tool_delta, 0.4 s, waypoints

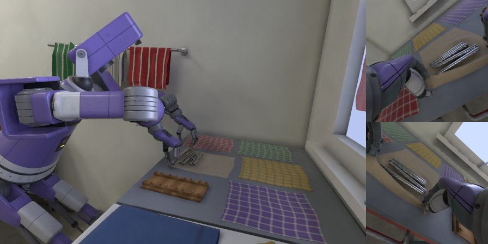R -26 362 899, 4 100 -1, 96 -4 -27, 0, tips 15 42 124, 22 53 126, 2 47 125, -12 47 121. L 36 340 1088, 2 100 0, -96 2 27, 32, tips 15 -23 124, 21 -70 125, 4 -70 126, -13 -71 121. Base. Camera 1157, 1 21 98, 100 -6 0

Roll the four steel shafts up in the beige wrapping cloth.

R500500502500500500501t502529486i498481491m503491495r500500500 L501496498500500500499t500500500i500500500m500500500r500500500
